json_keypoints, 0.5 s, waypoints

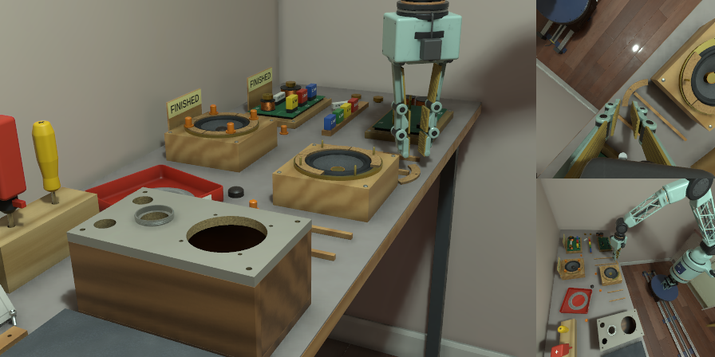R 903 -181 903, -1 0 -100, 82 57 0, 27. Camera 614 1003 1316, 42 -83 -38, -90 -45 -2
{"arm": {"points": [903.6, -181.2, 1022.8, 883.5, -194.6, 902.9, 922.4, -167.6, 902.7]}}

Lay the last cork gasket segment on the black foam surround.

{"arm": {"points": [901.6, -179.2, 991.5, 882.1, -193.0, 871.6, 921.1, -166.1, 871.5]}}
